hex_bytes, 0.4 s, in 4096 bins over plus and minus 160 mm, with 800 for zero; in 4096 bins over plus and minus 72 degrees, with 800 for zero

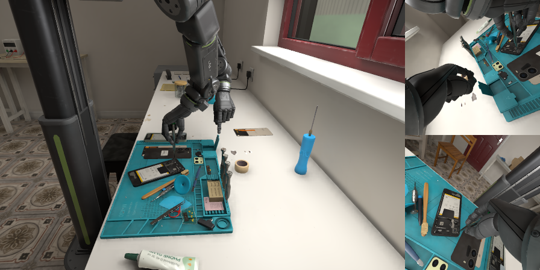R -82 344 639, 2 100 -5, -100 2 -6, 3, tips 12 32 104, 20 47 106, 5 48 105, -8 34 52, -18 34 47. L 65 335 743, -6 100 0, -19 -1 98, 0, tips 28 -65 79, 24 -89 104, 5 -33 54, -8 -32 49, -18 -31 46. Base. Camera 1180, 1 45 89, 100 -2 0

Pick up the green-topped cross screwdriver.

7DD804816800800800FFF800800800800800800800800800800800800800800800800800800800800800FFF800800800800800800800800800800800800800800800800800800
